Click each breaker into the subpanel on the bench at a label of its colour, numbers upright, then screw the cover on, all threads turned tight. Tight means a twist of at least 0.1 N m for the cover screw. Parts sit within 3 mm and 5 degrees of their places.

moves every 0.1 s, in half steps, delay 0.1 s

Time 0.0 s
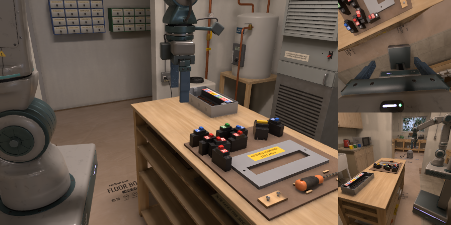C522 R505550404499600500516500401110e427463375

hold
B500500502
B500500507
B499500515
B498500524
B498500532
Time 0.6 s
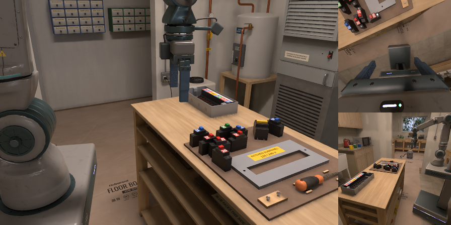C522 R505550405499600500517500402110e427463375

R499500502 B498500540
B497500546
B497500552
B496500558
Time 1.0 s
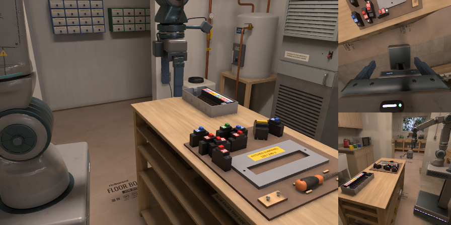C522 R499550415499600500528500404110e425463377

B496500564
B495500570
B496500575
B495500579
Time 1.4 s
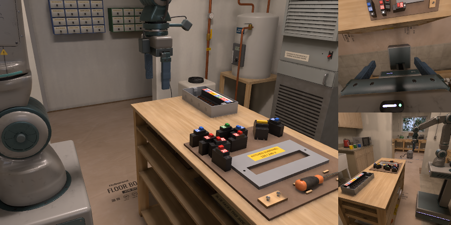C522 R488550430499600499544500410110e422463380

R499500502 B495500583
B494500586
B495499589
B495499590
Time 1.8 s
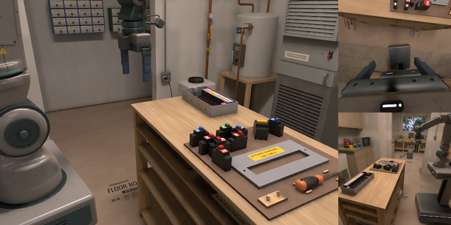C522 R471550446499600499563500422110e418463382

B495499591
B494499591
B494499591
B494499590
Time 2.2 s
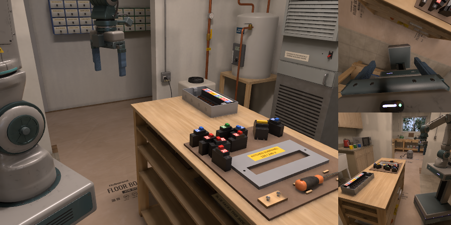C522 R448550459500600499581500441110e412463384

B495499587
B495499584
B495500581
B495500578
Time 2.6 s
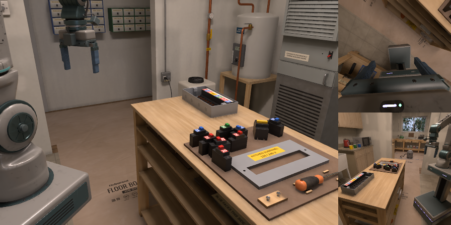C522 R419550466500600499594500465110e406463383

B495500573
B496500568
B496500562
R503500499 B497500556
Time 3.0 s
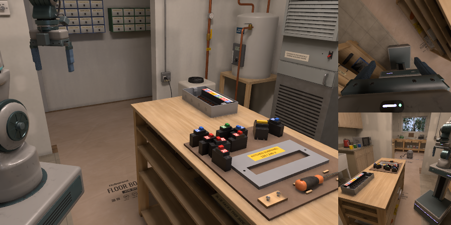C522 R400550466500600499598500483110e402463382

B497500549
B498500542
B498500535
B498500528
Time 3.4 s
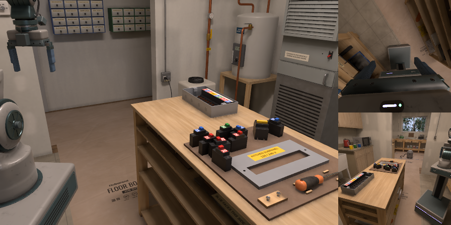C522 R386550463500600499600500497110e399463381

B498500521
B499500513
R502500501 B501500506
B509500505
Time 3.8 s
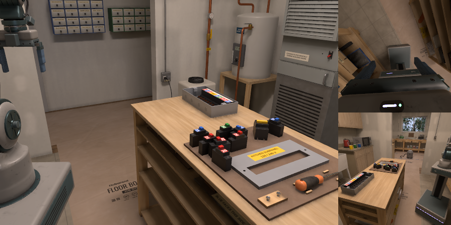C522 R379550461500600499600500504110e398463380

B521500511
B536500521
B549501529
B559502535
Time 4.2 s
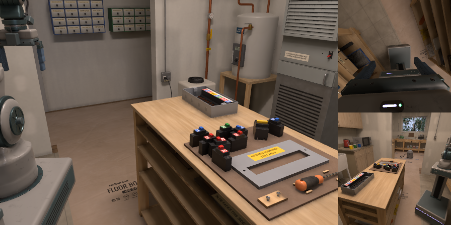C522 R375550470500600499600500507110e396463393

R499500502 B564502538
B565502537
B562502535
B555502532
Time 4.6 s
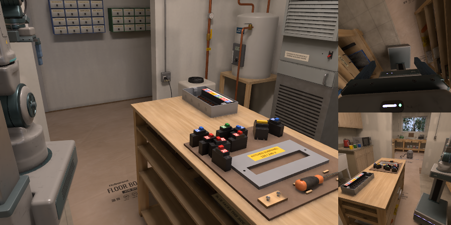C522 R361550493500600499598500518110e391463418

B544501526
B531501518
B517500509
B506500501
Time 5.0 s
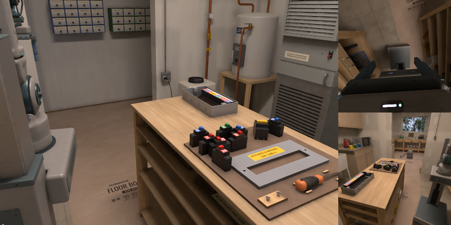C522 R352550506501600499597500524110e387463431

B503500491
B505500483
B509500474
R503502504 B513500466
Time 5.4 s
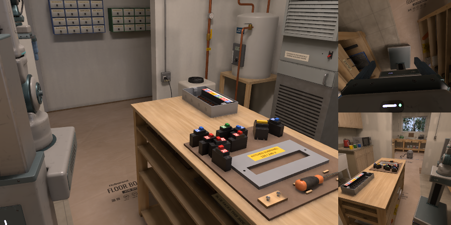C522 R352550509500600499597500523110e387463433

B516500459
B519499453
B521499446
B524499440
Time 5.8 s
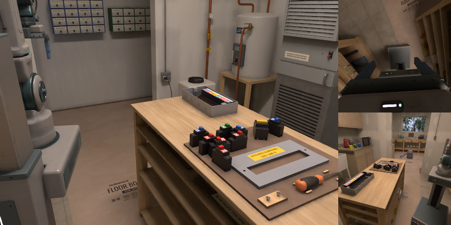C522 R364550520500600499599500510110e388463442

B526499434
B528498428
R502500501 B530498423
B532498419
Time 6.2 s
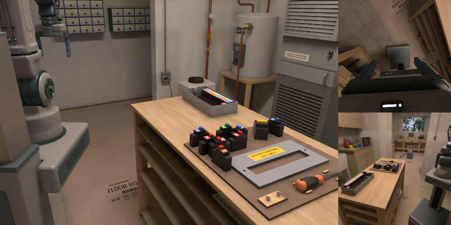C522 R380550533500600499600500494110e391463450

B533498417
B534497412
B535497410
B535497409
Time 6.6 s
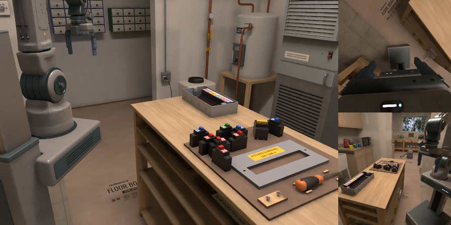C522 R406550546500600499596500471110e397463463

B535497410
B535497410
B535497411
B535497413
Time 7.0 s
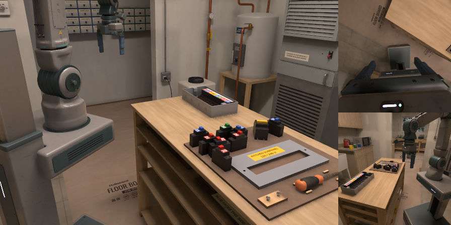C522 R441550553500600499584500445110e411463477

B534497416
B532497420
B530497424
B528497429
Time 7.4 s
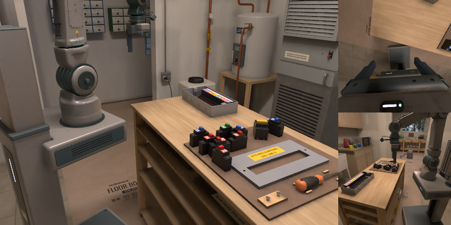C522 R467550551499600499570500429110e420463483

B527498436
B524498442
B522498447
B519498451
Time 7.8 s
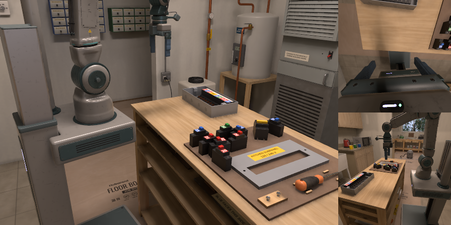C522 R491550546499600499556500417110e431463487

B516498459
B513499468
R497498501 B510499476
B507499483
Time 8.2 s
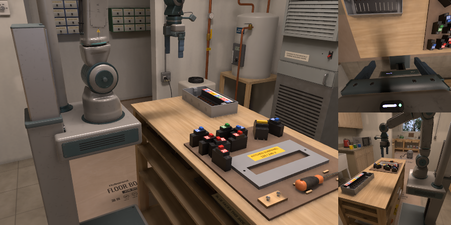C522 R505550539499600499545500411110e439463489

R499500502 B504499489
hold
hold
hold
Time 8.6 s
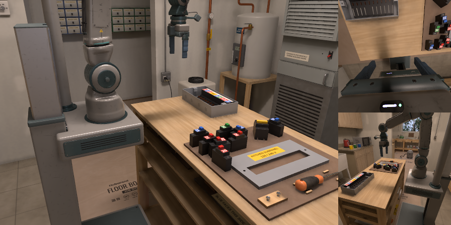C522 R508550538499600499542500409110e441463489

R507514474500500500460 B500500500
R518528446500500500460
R529546413500498500464
R534558393
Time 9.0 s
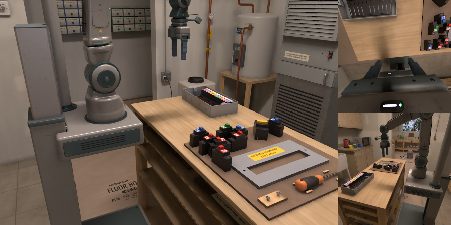C522 R510553533499600499542500409070e441463489

R537566379500498500500
R540568374
R542568374498498499500
R542568374498496499500
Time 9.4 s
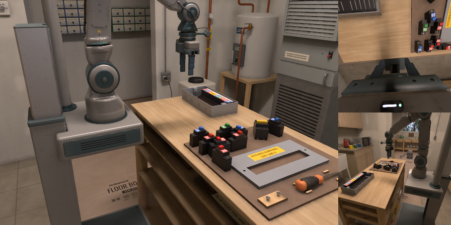C522 R518565510499600500544501410056e445463488

R541568376
R540568374
R540566374498498499500
R542566374
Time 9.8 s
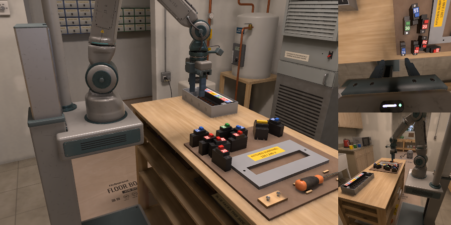C522 R526579485499600500545501411056e458465488

R542568374499498497500
R542568374499498497500
R541566376498496499500
R538562384
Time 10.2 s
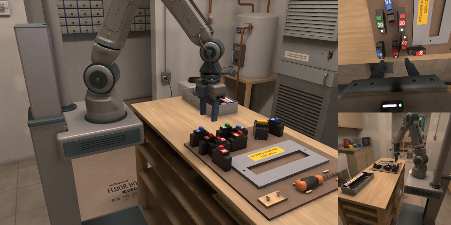C522 R536595457500600500547500412056e481474479

R530550407
R522534435
R513516468
R506506489
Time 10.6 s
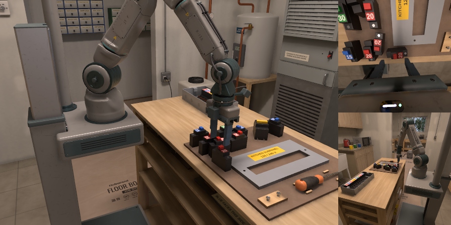C522 R541604439499600500548500412056e491481471

hold
hold
R504520505501498498500
R509542509
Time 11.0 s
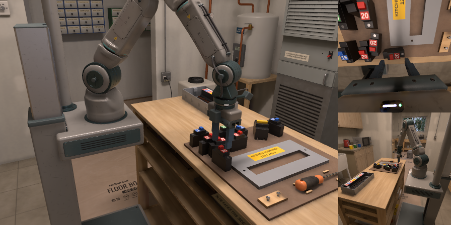C522 R542605439500600500548500412056e491481471

R507550508
R504538505500500500460
R500520500500500500460
R500508500500500500460
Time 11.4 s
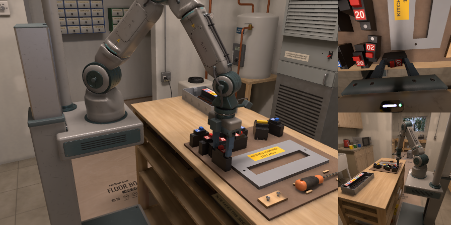C522 R543613440500600500549500413042e496485469

R500504500500500500490
R500498500500500500490
R500476500500500500490
R500446500
R500412500
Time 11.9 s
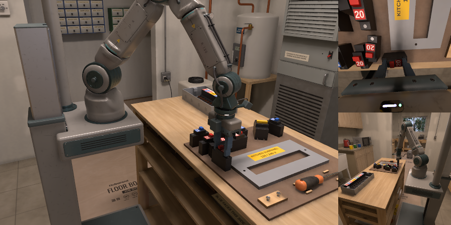C522 R543612440500600500549500413041e495484469

R498396508500502500500
R499412543500512500500
R498440583500522500500
R501472619499530502500
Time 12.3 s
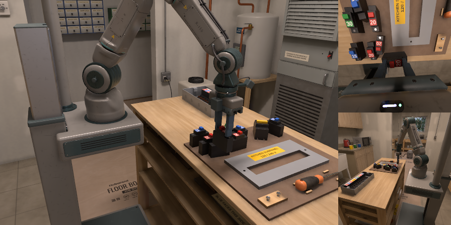C522 R543594443501600500546500411041e485476475

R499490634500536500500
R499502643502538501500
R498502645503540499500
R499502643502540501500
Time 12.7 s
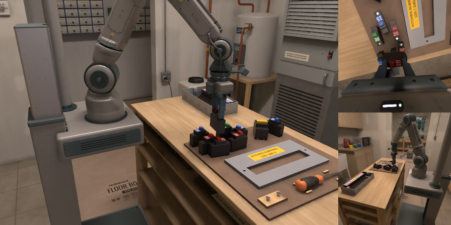C522 R542591469500600499524499403041e479472487

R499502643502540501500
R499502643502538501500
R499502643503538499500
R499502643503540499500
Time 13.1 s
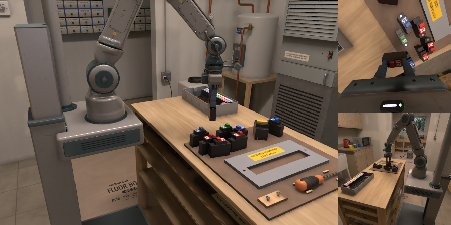C522 R541591502500600500493500400034e476472501

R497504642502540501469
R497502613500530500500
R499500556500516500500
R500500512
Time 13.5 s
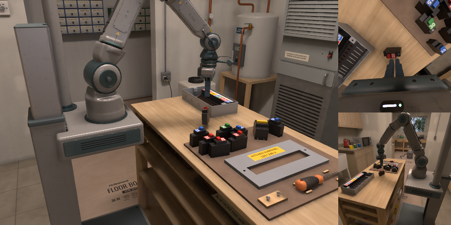C522 R540592526500600499471499404000e476474510

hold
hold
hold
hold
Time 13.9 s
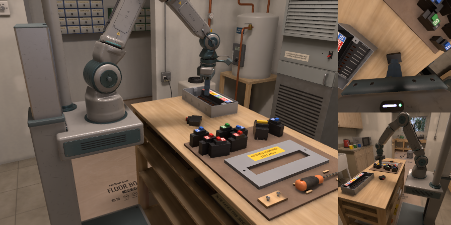C522 R540592527500600500469500405000e476475510

hold
R487522507492500477540
R475540512484498455540
R471542516484498450540
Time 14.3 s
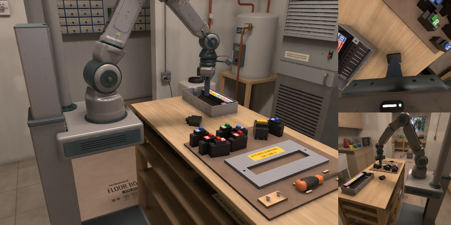C522 R540593527505600498469499405012e475474511

R476532514486498458540
R481530510488498464540
R478530511489498466525
R478530511489498466500
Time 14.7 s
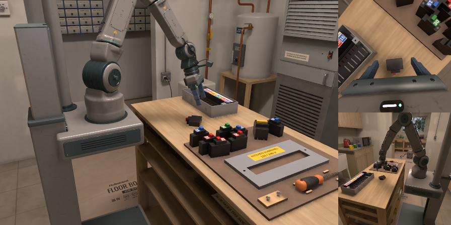C522 R535601529535593489470500404092e462475525

R480536512487498461500
R476542514486498456500
R476544514486498458500
R484548507492498473500
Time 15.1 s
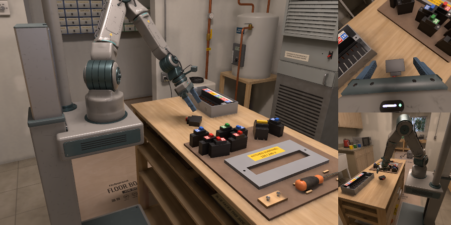C522 R530609532562576482472500404105e436501562

R495546502
R498532499
hold
hold
